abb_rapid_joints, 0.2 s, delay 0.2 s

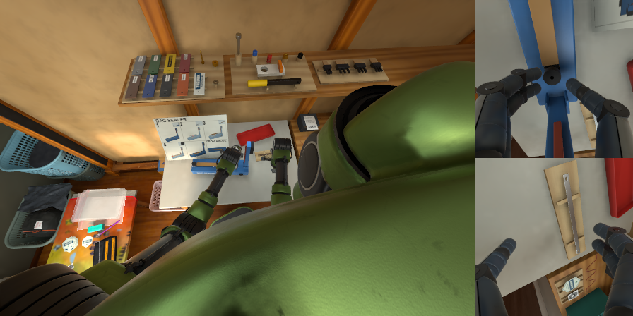R joints 34 -17 107 -3 -106 -4, 320 -393 113, 33 -23 -92, 80 -45 40, 102, tips 0 -60 145, 12 59 146, -12 59 146. L joints -52 12 74 -9 -47 -167, 413 -187 113, 0 0 -100, 74 -68 0, 32, tips 0 25 145, 12 -24 147, -12 -24 147. Torso joints 815. Base. Head -27 66. Camera 85 -29 997, 36 -19 -91, -46 -89 0
T_ROB_R: MoveAbsJ [34.3,-17.0,106.5,-3.3,-105.7,-4.0], vmax, fine, tool0;
T_ROB_R: g_MoveTo 101.6;
T_ROB_R: Set_thumb [0.0,-60.0,145.3];
T_ROB_R: Set_index [11.5,58.7,146.3];
T_ROB_R: Set_middle [-11.5,58.7,146.3];
T_ROB_L: MoveAbsJ [-52.1,12.3,73.8,-8.6,-46.8,-166.8], vmax, fine, tool0;
T_ROB_L: g_MoveTo 31.8;
T_ROB_L: Set_thumb [0.0,24.9,145.3];
T_ROB_L: Set_index [11.5,-24.0,146.5];
T_ROB_L: Set_middle [-11.5,-24.0,146.5];
Set_torso [814.8];
Set_base [0.0,0.0,0.0];
Set_head [-27.3,66.0];

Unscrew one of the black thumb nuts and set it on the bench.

T_ROB_R: MoveAbsJ [34.3,-17.0,106.6,-3.3,-105.7,-4.0], vmax, fine, tool0;
T_ROB_R: g_MoveTo 102.2;
T_ROB_R: Set_thumb [0.0,-60.2,145.3];
T_ROB_R: Set_index [11.5,59.1,146.2];
T_ROB_R: Set_middle [-11.5,59.1,146.2];
T_ROB_L: MoveAbsJ [-51.7,15.6,66.6,-7.0,-46.6,-167.6], vmax, fine, tool0;
T_ROB_L: g_MoveTo 32.4;
T_ROB_L: Set_thumb [0.0,25.1,145.4];
T_ROB_L: Set_index [11.5,-24.4,146.2];
T_ROB_L: Set_middle [-11.5,-24.4,146.2];
Set_base [0.0,0.2,0.0];
